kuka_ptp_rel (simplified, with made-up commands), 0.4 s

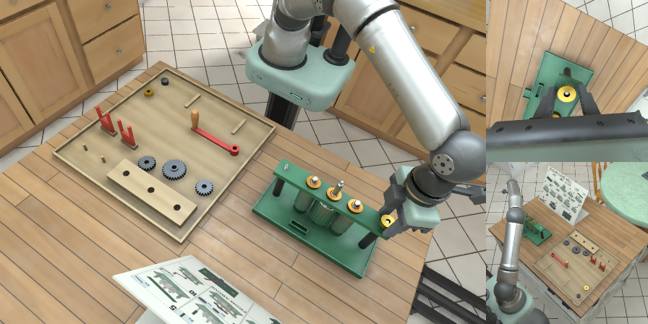R joints -30 51 33 63 -26 73 -58, 490 476 146, 0 -1 -100, 88 48 0, 38. Torso joints 537. Base. Camera 924 331 718, -54 -25 -81, -54 84 10

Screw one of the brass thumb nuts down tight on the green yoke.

PTP_REL {A1 4.98, A2 2.74, A3 11.04, A4 0.46, A5 -8.97, A6 2.25, A7 -46.30}
